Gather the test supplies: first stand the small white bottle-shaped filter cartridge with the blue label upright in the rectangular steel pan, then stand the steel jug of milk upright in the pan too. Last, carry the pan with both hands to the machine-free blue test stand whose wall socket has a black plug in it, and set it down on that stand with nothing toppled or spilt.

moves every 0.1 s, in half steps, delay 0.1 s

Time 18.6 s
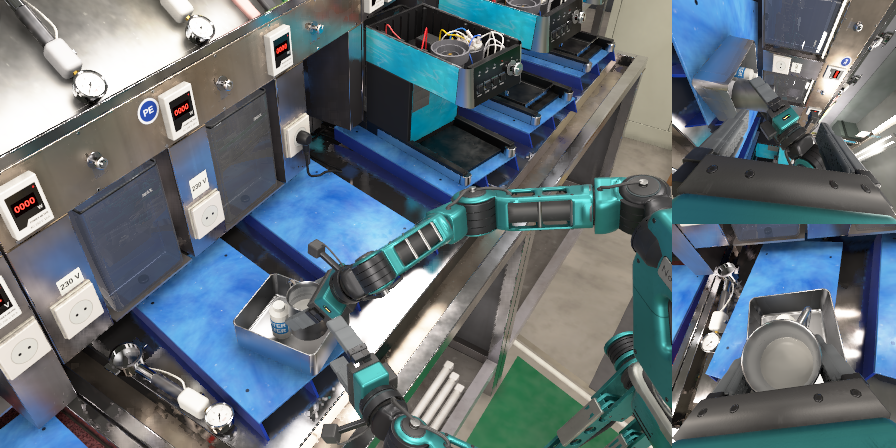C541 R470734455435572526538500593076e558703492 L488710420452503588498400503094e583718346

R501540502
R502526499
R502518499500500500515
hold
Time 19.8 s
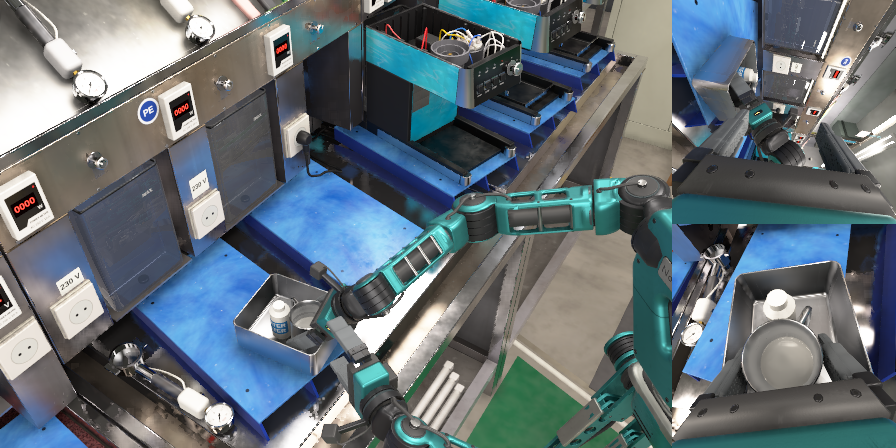C541 R470743455435572526537500593091e559705492 L488710419452503588499400503094e583718346

R517450493
R525430492500500500460
R529416501499502498460
R528414517499504498460
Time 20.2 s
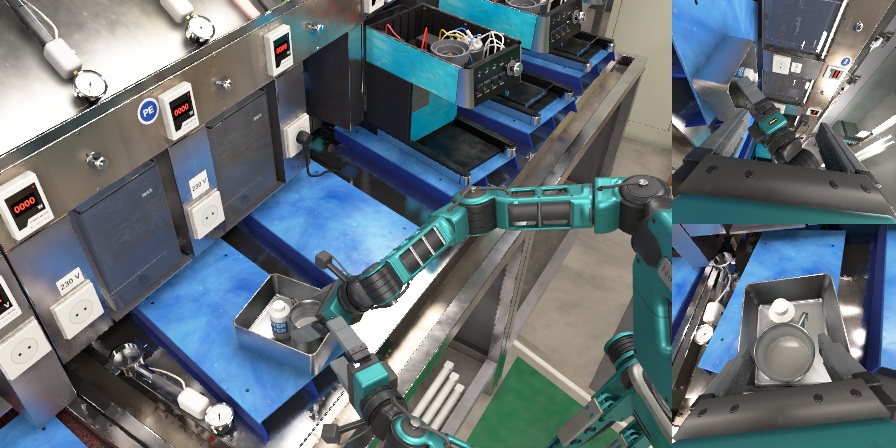C541 R475731454435572526537500593091e558700495 L488710419452503588499400503094e583718346

R523422542499508498460
R518434566499510496460
R515446574499510496460
R512454568499508496467
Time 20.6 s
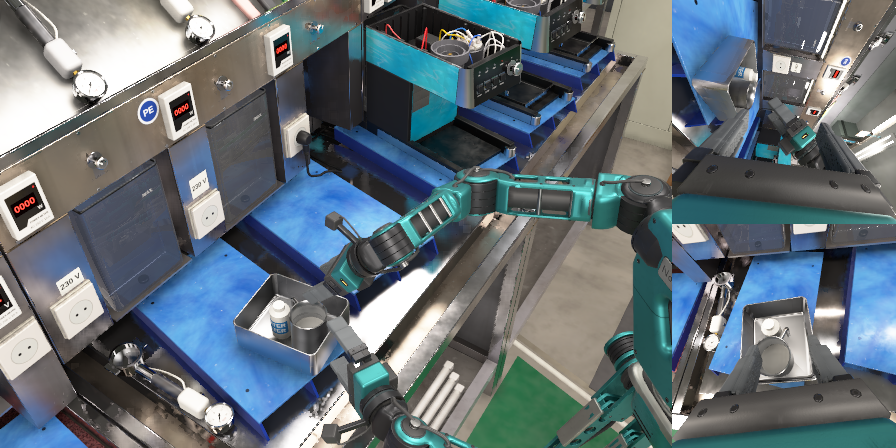C541 R480715464438573529542500591056e560693504 L489710420452503588499400503094e583718346

R507466551499506498500
R504478531499504498500
R501490513
R500498504
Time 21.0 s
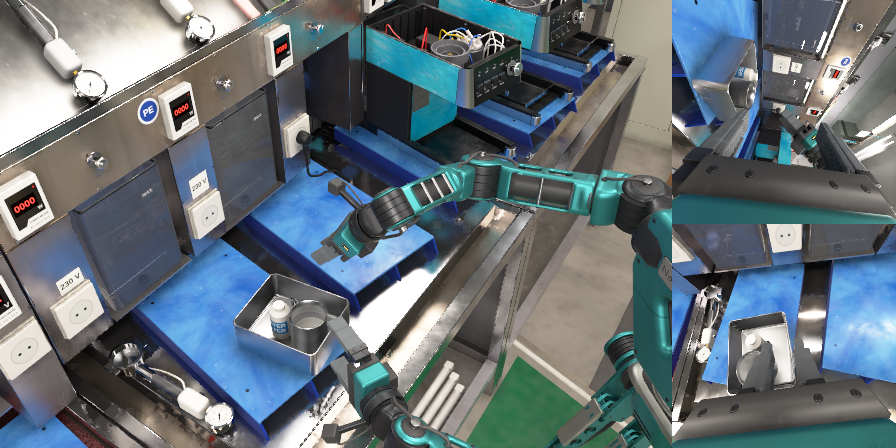C541 R481708474441574530546500589027e562691508 L488710420452503588499400503094e583718346

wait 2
R500500500
hold
R500504500 L500504500
R500512500e500510500 L500512500e500514500
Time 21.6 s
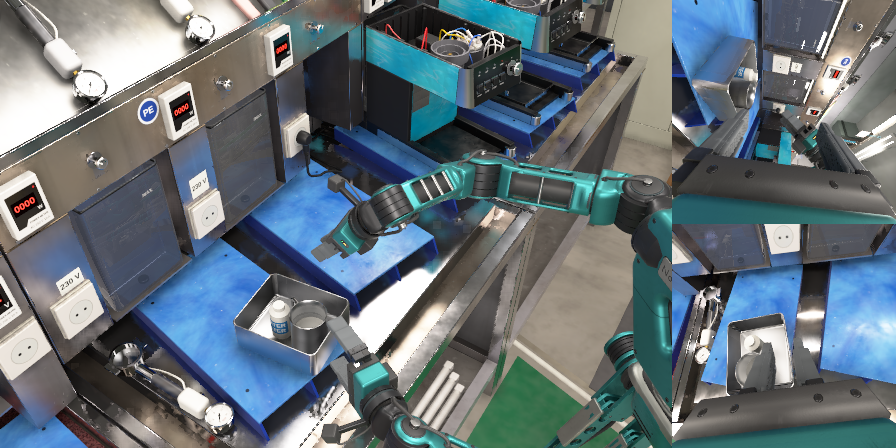C541 R481709474441574531546500589027e562691508 L488710419452503588499400503094e583718346

R500526500e500524500 L500526500e500528500
R500538500e499538498 L500538500e500538500
R500548500e500544500 L500546500e503544501
R499550498e500544500 L500550500e501546502
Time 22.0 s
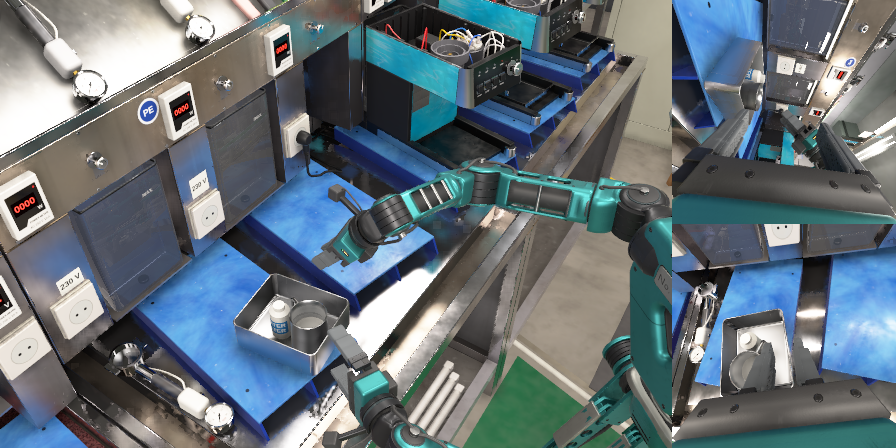C541 R481717474441574531546500589027e562699508 L489718419452503588499400503094e584726346

R500548500e500544500 L498548501e501544502
R500542500e500542500 L500542500e500542500
R500540500e500542500 L500540500e499542498
R500542500e499542498 L500542500e500542500
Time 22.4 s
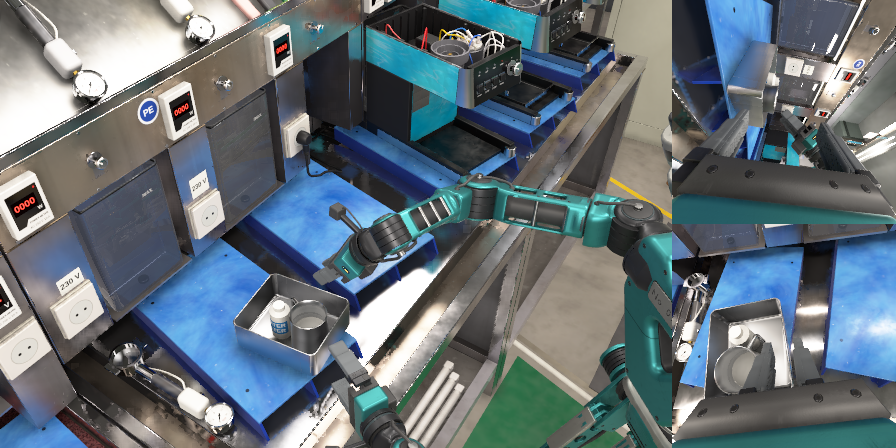C541 R481727474441574531546500589027e562708508 L489728420452503588499400503094e584735346

R500542500e499542498 L500542500e500542500
R500538500e499540498 L500540500e500540500
R500538500e499538498 L500540500e499540498
R500542500e500540500 L500540500e499542498
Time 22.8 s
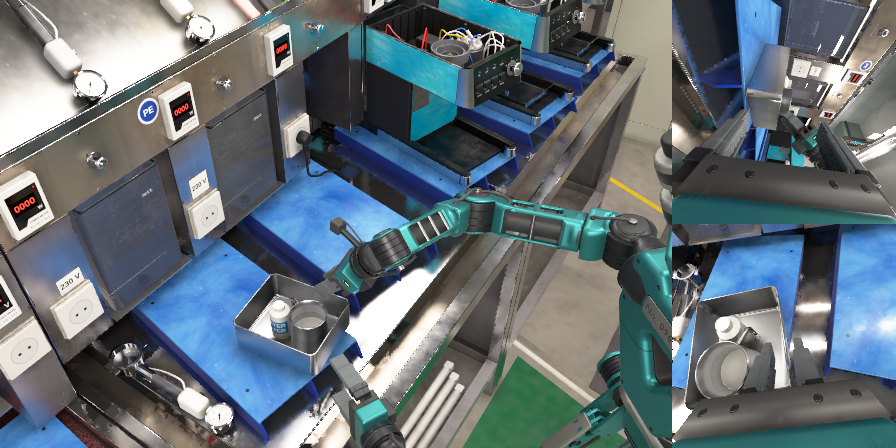C541 R481736474441574531546500589027e562717508 L489738420452503588499400503094e584744346

R500544500e500544500 L500542500e500544500
R500538500e499542498 L500538500e499542498
R500528500e499534496 L500528500e499534496
R500514500e499518498 L500514500e499520498
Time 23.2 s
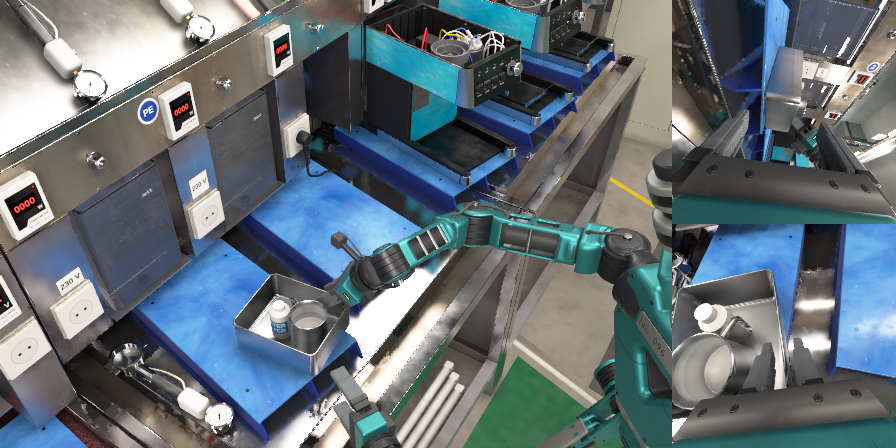C541 R481744474441574531546500589027e562726508 L488746420452503588499400503094e583753346

hold
hold
hold
R500502500
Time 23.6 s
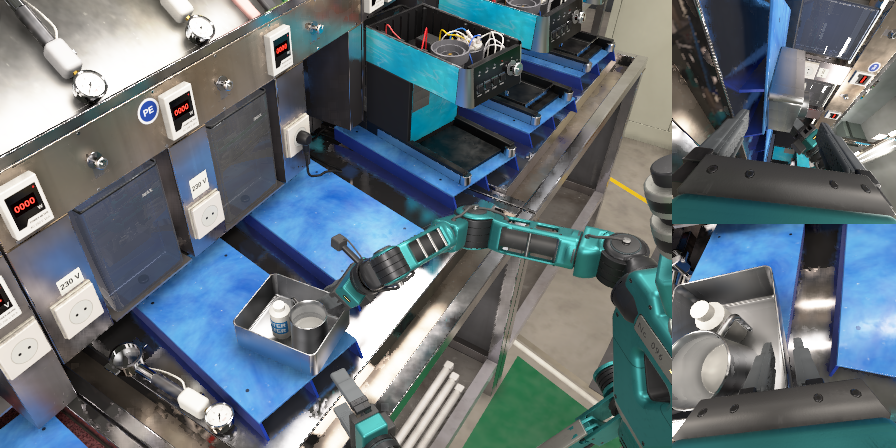C541 R481744474441574531546500589027e562726508 L489746420452503588499400503094e583754346

hold
R500504500
R500512500
R500516500
R500516500
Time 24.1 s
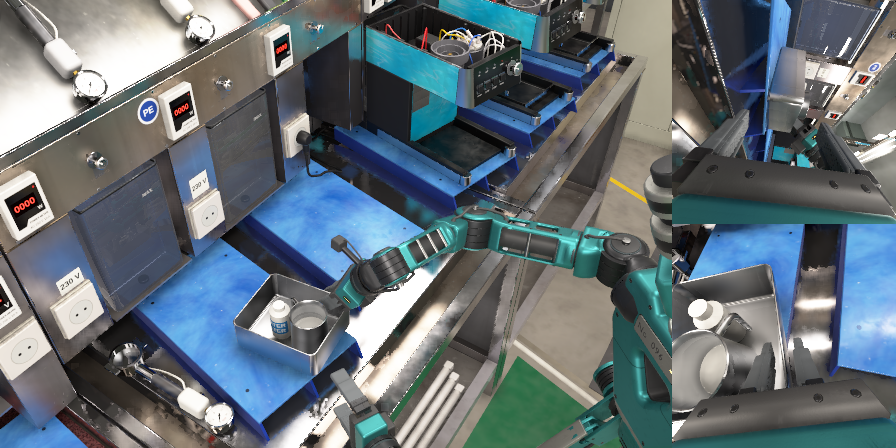C541 R481746474441574531546500589027e562727508 L489746420452503588499400503094e583754346

R500512500
hold
hold
R500500500500498500472
